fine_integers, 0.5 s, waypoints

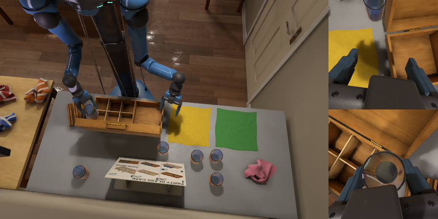R 373 -119 991, 47 32 -82, 57 -82 0, 75. L 389 374 1015, 52 -23 -82, -42 -91 -1, 94. Base. Camera 905 343 2255, -39 0 -92, 1 100 0
37260,-11931,99125,-27126,-8506,-8425,7497,38890,37401,101525,28198,-6240,8919,9400,0,0,0

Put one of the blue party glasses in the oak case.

37483,-9745,98043,-27123,-8397,-8559,6896,38842,37420,101538,28194,-6239,8930,9400,1,-3,-1
